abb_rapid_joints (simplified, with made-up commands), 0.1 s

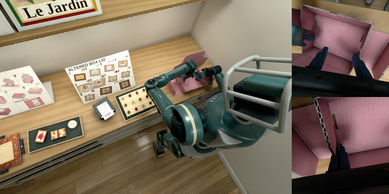R joints 8 14 -8 101 15 -86 3, 474 -239 30, 36 6 -93, -15 99 1, 2. L joints 61 10 -79 88 63 -76 83, 429 -84 114, 5 -30 -95, -14 94 -31, 62. Torso joints 473. Base. Camera -33 469 1063, 36 -18 -91, -25 -96 9
T_ROB_R: MoveAbsJ [8.2,14.4,-8.3,101.5,15.4,-85.9,2.9], v10, fine, tool0;
T_ROB_R: g_MoveTo 2.3;
T_ROB_L: MoveAbsJ [61.0,9.8,-79.4,87.9,63.2,-75.9,83.1], v10, fine, tool0;
T_ROB_L: g_MoveTo 61.8;
Set_torso [473.2];
Set_base [0.0,0.0,0.0];

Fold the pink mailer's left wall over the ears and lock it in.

T_ROB_R: MoveAbsJ [8.7,14.2,-8.6,99.6,15.7,-85.8,2.6], v80, fine, tool0;
T_ROB_R: g_MoveTo 0.0;
T_ROB_L: MoveAbsJ [62.6,12.7,-79.9,91.0,65.0,-78.4,83.7], v150, fine, tool0;
T_ROB_L: g_MoveTo 77.7;
Set_base [0.3,0.1,0.0];
